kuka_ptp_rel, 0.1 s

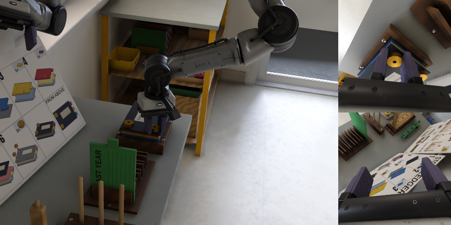R joints -4 7 4 135 32 -79 130, 434 -200 337, 71 42 -57, 68 -61 40, 94. L joints 41 37 -96 106 41 -70 -71, 321 146 77, 0 0 -100, 49 -87 0, 27. Torso joints 563. Base. Camera 1425 349 794, -85 -13 -51, -19 98 7

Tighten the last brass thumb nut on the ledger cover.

L: GRIP(0.5)
